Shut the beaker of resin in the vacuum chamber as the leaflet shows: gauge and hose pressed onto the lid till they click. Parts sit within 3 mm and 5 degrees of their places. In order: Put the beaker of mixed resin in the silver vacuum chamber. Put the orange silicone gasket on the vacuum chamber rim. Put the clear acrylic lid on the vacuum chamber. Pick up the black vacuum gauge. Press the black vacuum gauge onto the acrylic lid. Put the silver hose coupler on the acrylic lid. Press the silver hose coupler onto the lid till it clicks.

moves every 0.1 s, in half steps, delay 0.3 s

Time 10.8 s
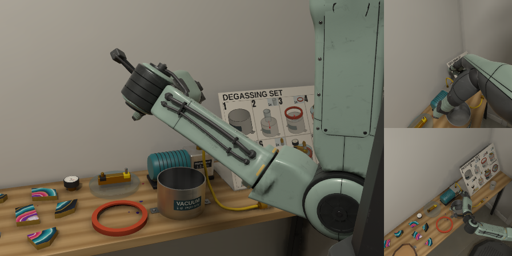C520 R482566460467563570577475559115t519487648i527625649m505626650r484626645e553568364

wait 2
Ri501500500m501500500r500488501
Ri502500500m502500500r500451492
Ri503500500m502500500r502430465
Rm502500500r503441438
Rr504473445
hold
Rr500500491
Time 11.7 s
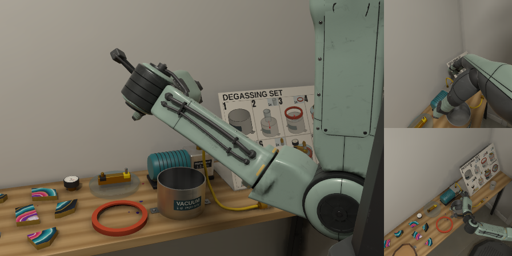C520 R482566460467563570577474559115t519487647i530625649m507626650r486553610e553568364

Ri500499500
R509504504497502499500t500504501i500494501m500496500
R525512511495504499500t500507501i500491501m500493500
R544522521490508499500t500510501i500489500m500490500
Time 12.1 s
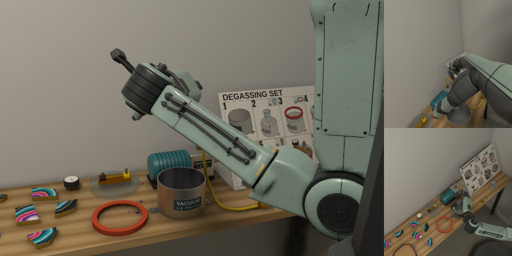C520 R482566460467563570577474559115t519487647i530625649m508626650r487548580e553568364

R561530530485512497500t500510500i500490500m500490500
R573536534484516496500t500510500i500490500m500489500
R581540537481518495500t500510500i500490500m500489500
R585542539478520494500t500511500i500496500m500489500
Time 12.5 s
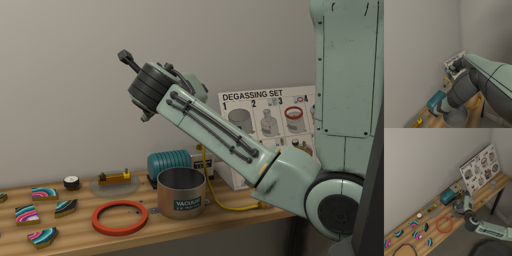C520 R491571465472569567580478556097t520498649i530611650m508615650r487548580e553568361

R586540541480520493500t500505500i500496500m500495500
R586542541481518495500t500504500i500497500m500495500
R586542541479518496500t499500500i501500500m500499500
R586542541480520493500t500512500i500495500m500494499r500500498
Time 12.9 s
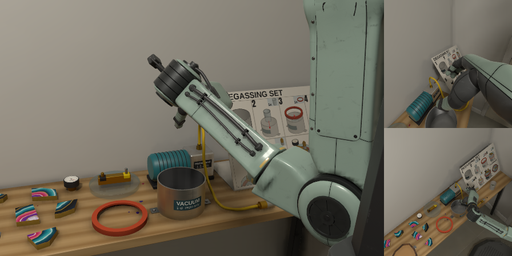C520 R507579472481578560585483549075t520509649i530603650m508603650r487548580e549568359

R586542541480520493500t500501500i500499500m500499500r500501500
R587542543480520493500t500504500i500497500m500497500
R587542543480520493500t500496500i500501500m500501501r500500501
R587542540478520494500t500498500m500501500
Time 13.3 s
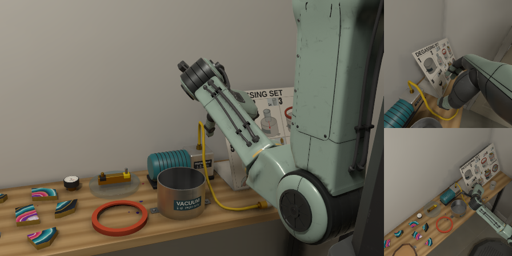C520 R529590482493588547591487539063t520516649i530599650m508598649r487548578e542569364

R588542537478518494500
R589542534480518493500
R591540531480518493500
R594538527480518493500
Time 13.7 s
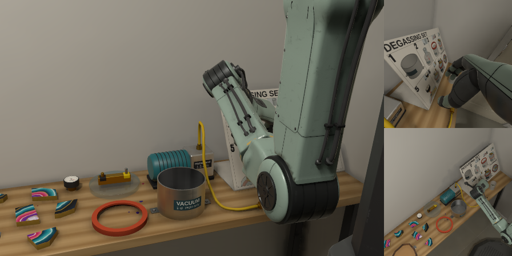C520 R547599490500594534595489529067t519513649i531600650m508599650r487549579e537569377

R595536521480520493500
R592534516480518493500
R586530513481516495500
R569524509485512495500
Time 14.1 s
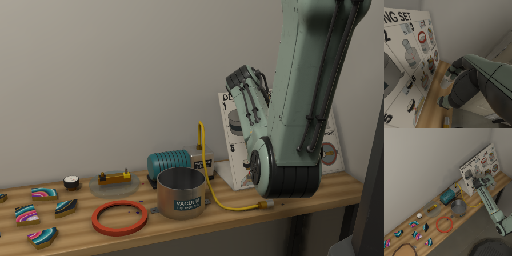C520 R567608496508598518598489518068t519513649i530600650m508600650r487548579e538567392

R550516506490510494500
R527508503
R510502501499502498500
hold
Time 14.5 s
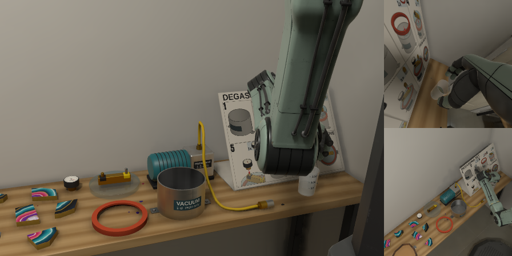C520 R585615498512599505599487509068t519513649i530600650m508600650r487548579e541564403

hold
R499502498
R498512497
R497522495
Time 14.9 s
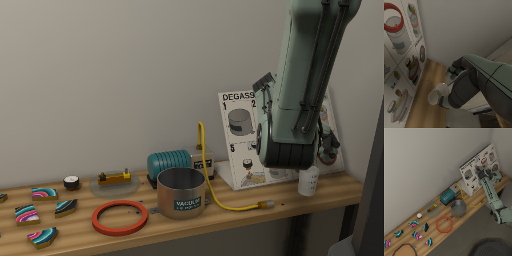C520 R587615498513599503599487507068t519513649i530600650m508600650r487548579e542564404

R499528494
R500530496
R500528496
R499522498
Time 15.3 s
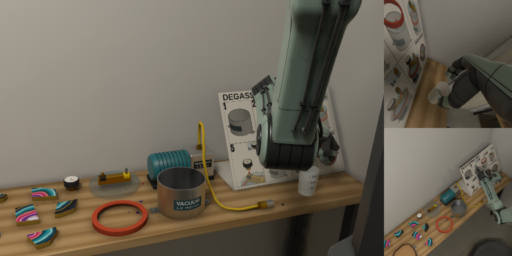C520 R587619497513599503599486507068t519513649i530600650m508600650r487548579e541564403

R500512500
hold
hold
hold
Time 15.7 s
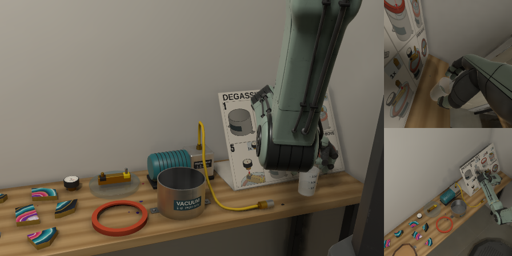C520 R587625497513599503599486507068t519513649i530600650m508600650r487548579e541564403

Rt500504500i500497500m500497500
Rt500505500i500495500m500495500
Rt500505500
Rt500504500i500495500m500495500
Rt500504500i500495500m500495500
Ri500495500m500495500
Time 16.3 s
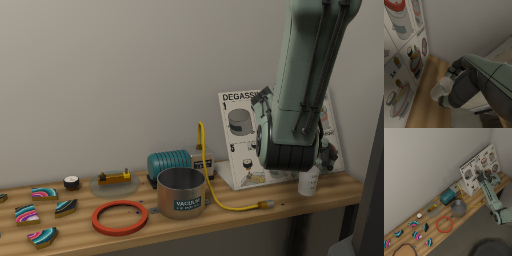C520 R587624497513599503599486507060t519517649i530596650m508595650r487548579e541564403

Rt500504500i500495500m500495500
Rt500504500i500494500m500499500
Rt500499500i500494500m500501500
Rt500504499i500498499m500498499
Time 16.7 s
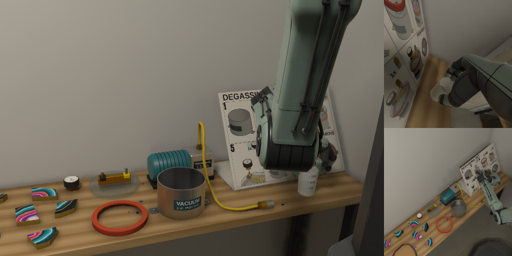C520 R587624497513599503599486507051t520520649i530590650m508591650r487548579e541564403

Rt501513498i499495499m500494499r500500497
Rt502521496i499493498m500491498r500500496
R500490500i499491498m500491498
R500472500t501520496i499490498m500490497r500500497
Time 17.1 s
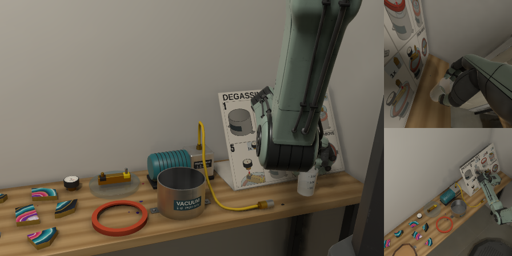C520 R587624497513599503599486507050t519520649i531588650m508590649r487548579e541564403

R500462500r500500497
R500462500r500500497
R500472500m500490498r500501497
R500486500r500501497
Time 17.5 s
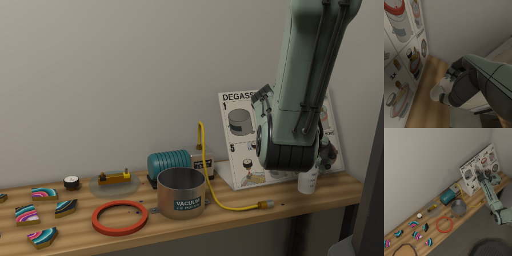C520 R587621497513599503599486507047t520522648i531588650m508589649r487549575e541565403

hold
Rr500501497
hold
R492496498500496500500
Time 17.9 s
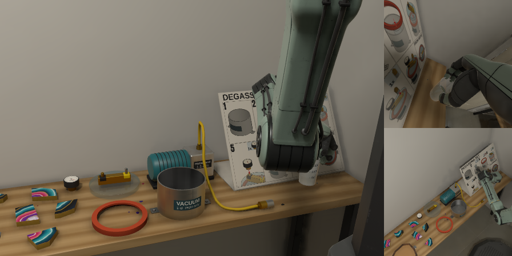C520 R587616497513599503599486507047t520522648i531588650m508589650r487549571e541565403

R475492493500490500500r499502499
R456488488499484498500
R437484483499476498500
R424480479498470501500
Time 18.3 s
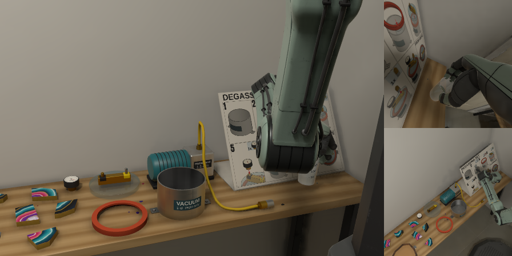C520 R585615496513599504598486511047t520522648i531588650m508589650r487551568e541565400

R416478479498466501500
R414478478500464500500
R414478478501464502500
R416478479499464503500
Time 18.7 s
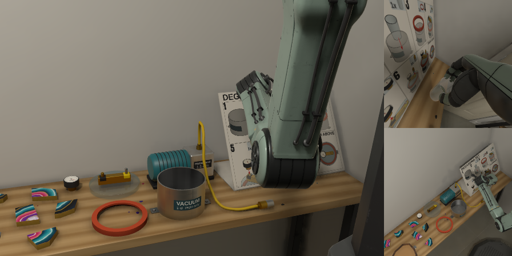C520 R566610491513599506592485535047t520522648i531588650m508589650r486552568e538568389

R416478479498464501500
R415478480498464501500
R415478480498464501500
R414478478499464503500
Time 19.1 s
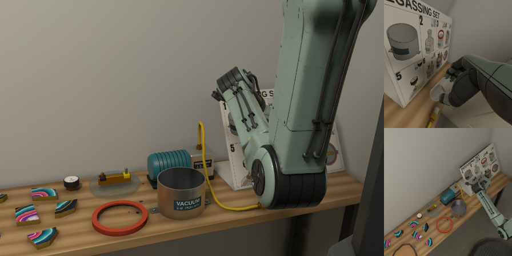C520 R550606487512599509581485557047t520522648i531588650m508589650r486552568e537569378

R414480478499464503500
R415478480498464501500
R412478479498464501500
R410478480499464503500
